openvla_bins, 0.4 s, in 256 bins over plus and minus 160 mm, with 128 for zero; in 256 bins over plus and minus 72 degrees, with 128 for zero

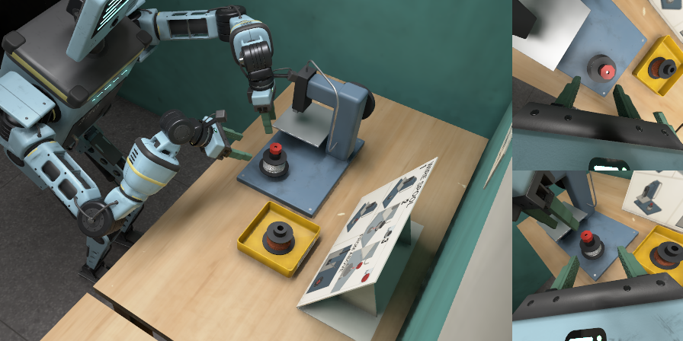R -38 -65 1387, 76 21 62, 32 70 -63, 70. L 41 -137 1458, 19 77 61, -16 63 -76, 60. Base. Camera 1164, 4 -68 -74

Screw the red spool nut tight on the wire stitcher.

128 128 128 128 128 128 163 114 100 138 110 142 111 139 128 128 128
